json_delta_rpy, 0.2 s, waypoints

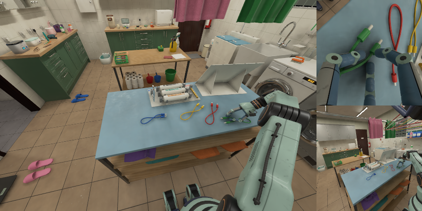R 406 -391 18, 11 66 -74, 93 20 32, 22, tips 0 -17 144, 18 11 147, -16 12 146. Base. Head -12 46. Camera 53 195 609, 68 -14 -72, -20 -98 0

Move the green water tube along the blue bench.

{"arm": {"position": {"x": 1.8, "y": 0.2, "z": -5.9}, "rotation": {"roll": -0.1, "pitch": -0.1, "yaw": 0.1}, "thumb": {"thumb_x": 0.0, "thumb_y": -1.0, "thumb_z": 3.1}, "index": {"index_x": -4.0, "index_y": -3.0, "index_z": 0.0}, "middle": {"middle_x": 0.0, "middle_y": -4.0, "middle_z": 1.0}}, "base": {"forward": 0.0, "left": 0.1, "turn_left": 0.0}}
